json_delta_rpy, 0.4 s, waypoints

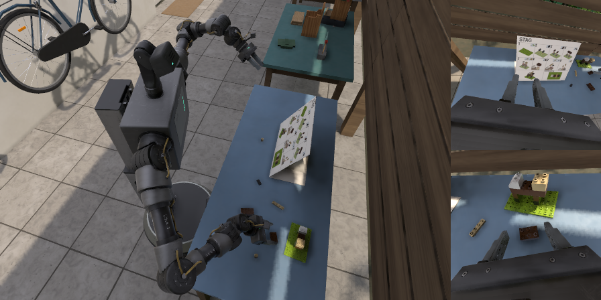R 534 -361 67, 74 8 -67, 11 -99 -1, 74. L 493 433 390, 72 -38 -57, -47 -88 0, 30. Base. Camera 343 -764 1170, -2 62 -79, 100 3 0

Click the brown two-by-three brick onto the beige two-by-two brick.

{"right": {"position": {"x": 7.1, "y": 0.1, "z": -19.6}, "rotation": {"roll": -0.5, "pitch": -0.2, "yaw": -1.8}}, "left": {"position": {"x": 0.2, "y": 0.1, "z": -0.2}}}
